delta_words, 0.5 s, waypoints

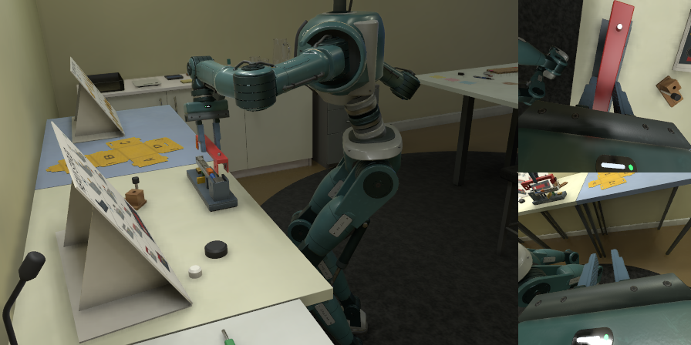R 242 399 1856, -76 47 -45, -52 0 86, 25. L -146 400 1198, 6 96 -26, -94 -3 -35, 28. Base. Camera 524, -1 37 93, 100 4 0

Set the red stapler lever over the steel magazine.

R right 0 L left 6 down 11 tipnear 5 cw 1 tipleft 6 close 9 B500500500
